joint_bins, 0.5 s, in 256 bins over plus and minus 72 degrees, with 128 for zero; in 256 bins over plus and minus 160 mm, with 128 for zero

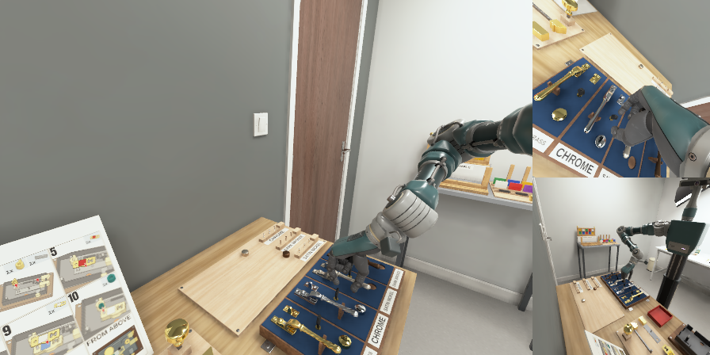R joints 53 71 -98 138 12 -69 91, 356 -186 80, -4 1 -100, 100 -7 -4, 14, tips 15 27 124, 15 67 125, 7 43 74, -10 40 66, -21 39 60. Torso joints 836. Base. Camera 302 313 484, 45 -84 -30, -88 -48 1

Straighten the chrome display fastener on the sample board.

137 132 126 120 148 158 84 36 128 128 128 128 128 128 128 128 128 128 128 128 128 128 128 128 128 128 128
